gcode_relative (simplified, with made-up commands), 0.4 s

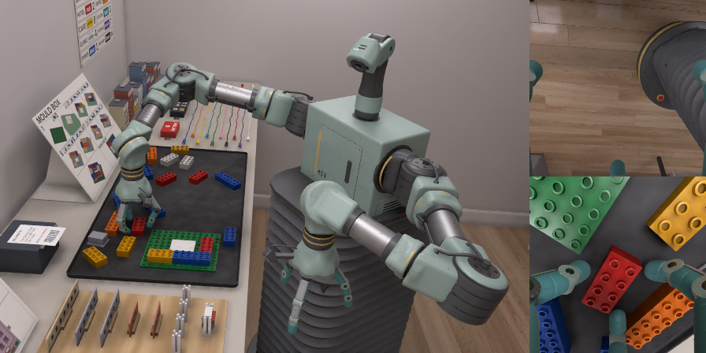R 523 -314 27, 0 0 -100, 88 -47 0, 59, tips 0 -38 147, 32 18 146, -33 19 146. L 372 257 133, 0 0 -100, 0 -100 0, 142, tips 0 82 147, 71 -41 147, -71 -41 147. Base. Camera 926 828 843, -52 -71 -48, -83 55 8

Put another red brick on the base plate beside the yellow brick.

T1 G91 G1 X0.0 Y0.0 Z0.0 A0.0 B0.0 C0.0 S26.5
T1 M100 (thumb) 0.0 10.9 -0.2
T1 M100 (index) -8.5 -5.0 -0.3
T1 M100 (middle) 8.3 -5.2 -0.3
